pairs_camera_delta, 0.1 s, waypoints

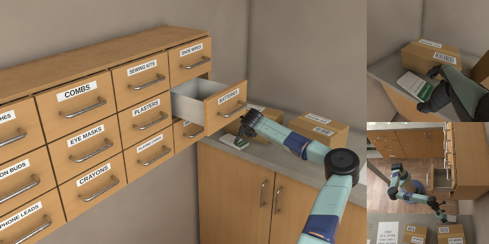R 260 65 1593, -30 64 70, 57 -47 67, 76, tips 15 2 124, 24 92 126, 6 92 125, -10 40 66, -21 39 59. Camera 1785, -4 -89 -46

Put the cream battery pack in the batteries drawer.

position x=-14 y=+19 z=+45 rotation rx=-6.8 ry=+9.2 rz=-0.8 grip=-1 thumb thumb_x=+0 thumb_y=+0 thumb_z=+0 index index_x=+0 index_y=+0 index_z=-1 middle middle_x=+0 middle_y=+0 middle_z=+0 ring ring_x=+0 ring_y=+0 ring_z=-1 little little_x=+0 little_y=+0 little_z=-1
